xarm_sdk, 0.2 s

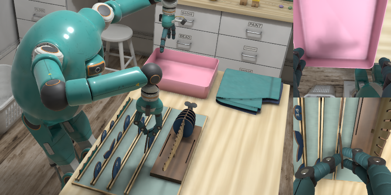R 495 -317 152, 0 1 -100, 98 19 0, 0, tips 0 -8 144, 12 7 146, -12 7 146. L 372 287 189, 1 0 -100, 0 -100 0, 126, tips 0 75 145, 12 -74 147, -12 -74 147. Base. Camera 830 -1384 1062, -25 78 -57, 94 33 4
right.set_servo_cartesian([495.2, -316.7, 152.3, 179.8, -0.7, 100.7])
right.set_gripper_position(0)
right.move_thumb(0.0, -8.4, 144.3)
right.move_index(11.5, 6.7, 146.3)
right.move_middle(-11.5, 6.8, 145.9)
left.set_servo_cartesian([372.5, 287.3, 189.1, -179.9, -0.3, -0.1])
left.set_gripper_position(850)
left.move_thumb(0.0, 75.1, 145.4)
left.move_index(11.5, -74.0, 146.6)
left.move_middle(-11.5, -74.0, 146.6)
base.move(0.0, 0.0, 0.0)

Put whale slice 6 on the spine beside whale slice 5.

right.set_servo_cartesian([510.3, -292.2, 177.2, 179.4, -0.8, 114.9])
right.move_thumb(0.0, 11.5, 133.2)
right.move_index(11.5, -10.6, 137.4)
right.move_middle(-11.5, -8.9, 138.2)
left.set_servo_cartesian([372.7, 287.5, 189.0, -179.9, -0.3, -0.1])
